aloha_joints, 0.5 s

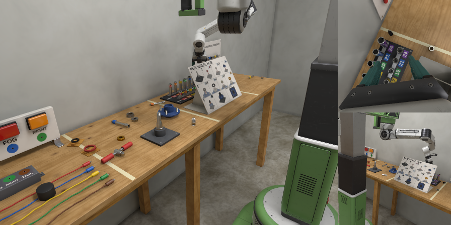R joints 82 99 -117 95 -117 57 87, 740 -398 189, 25 -44 -86, -87 -50 0, 75. Torso joints 580. Base. Camera -145 1046 567, 58 -71 -40, -78 -62 -5
[1.433, 1.729, -2.042, 1.665, -2.045, 0.986, 1.527, 0.80, 0.580, 0.000, 0.000, 0.000]

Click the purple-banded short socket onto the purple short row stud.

[1.449, 1.746, -2.036, 1.696, -2.034, 0.963, 1.483, 0.80, 0.580, 0.000, 0.000, 0.000]
